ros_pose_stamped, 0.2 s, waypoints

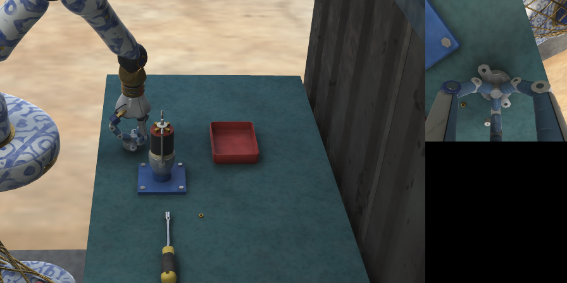R 363 233 23, 0 0 -100, -83 56 0, 14, tips 0 -15 132, 13 8 131, -13 7 132. Base. Camera 1089 -1169 1113, -28 77 -57, 93 36 4
pose: {position: {x: 0.3633, y: 0.2331, z: 0.0235}, orientation: {x: 0.467, y: -0.884, z: 0.000, w: 0.002}}
gripper: {position: 0.0141}
thumb: {thumb_x: 0.0000, thumb_y: -0.0150, thumb_z: 0.1316}
index: {index_x: 0.0133, index_y: 0.0079, index_z: 0.1312}
middle: {middle_x: -0.0129, middle_y: 0.0070, middle_z: 0.1315}
base: {forward: 0.0000, left: 0.0000, turn_left: 0.000}

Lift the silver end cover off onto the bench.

pose: {position: {x: 0.3639, y: 0.2331, z: 0.0166}, orientation: {x: 0.467, y: -0.884, z: 0.000, w: -0.003}}
gripper: {position: 0.0000}
thumb: {thumb_x: 0.0000, thumb_y: -0.0044, thumb_z: 0.1245}
index: {index_x: -0.0014, index_y: -0.0006, index_z: 0.1193}
middle: {middle_x: 0.0024, middle_y: -0.0017, middle_z: 0.1195}
base: {forward: 0.0001, left: 0.0000, turn_left: 0.000}
